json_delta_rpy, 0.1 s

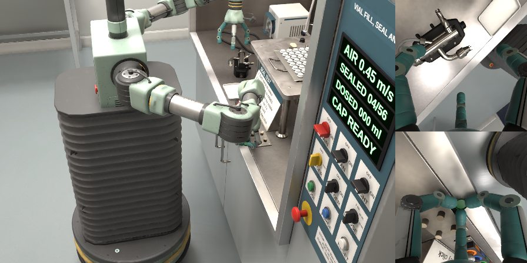R 444 -224 1, 0 0 -100, -49 87 0, 15, tips 0 -16 132, 14 7 132, -13 7 132. L 533 295 146, -7 -23 -97, -28 -93 24, 121, tips 0 68 147, 59 -34 147, -59 -34 147. Base. Camera -28 -1459 1093, 18 76 -62, 98 -22 1

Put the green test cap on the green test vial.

{"right": {"position": {"x": 0.1, "y": 0.0, "z": 2.9}, "grip": 0.00}}
